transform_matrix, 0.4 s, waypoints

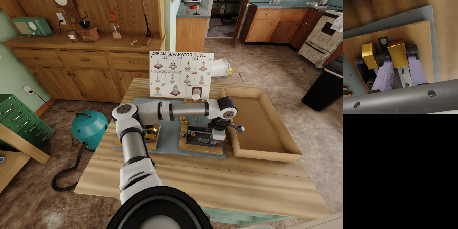R 550 -286 48, 0 0 -100, -94 34 0, 26. Base. Camera 248 -17 608, 67 -14 -73, -21 -98 0
matrix: -0.343 -0.939 0.004 0.550 -0.939 0.343 -0.004 -0.286 0.003 -0.005 -1.000 0.048; gripper: 0.026
base: 0.000 0.000 0.000

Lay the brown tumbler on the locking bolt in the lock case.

matrix: -0.343 -0.939 0.005 0.550 -0.939 0.343 -0.005 -0.286 0.003 -0.006 -1.000 0.053; gripper: 0.038
